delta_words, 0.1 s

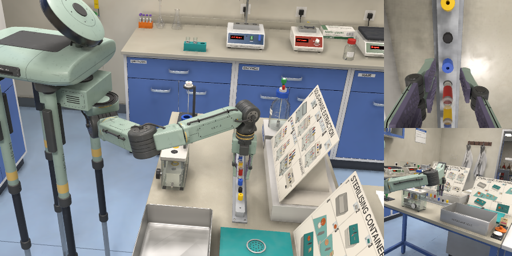R 208 935 1343, 0 100 0, -100 0 9, 32. Base. Camera 1026, 1 49 87, 100 -3 0

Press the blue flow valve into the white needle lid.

R down 10 B500500500
